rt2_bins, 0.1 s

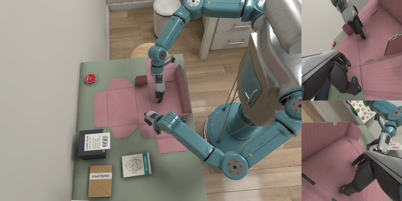R 566 -41 16, 15 1 -99, -4 100 0, 52, tips 15 1 124, 14 92 125, 6 44 73. L 611 142 33, 14 15 -98, -54 84 5, 24, tips 16 -20 106, 17 -74 108, 6 -44 74. Base. Camera 603 563 1143, 0 -45 -89, -100 8 -4

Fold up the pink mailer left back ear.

0 128 128 128 128 128 128 125 128 128 128 128 128 128 128 128 128 138 139 121 133 131 128 193 128 128 128 128 128 128 128 128 128 128 128 128
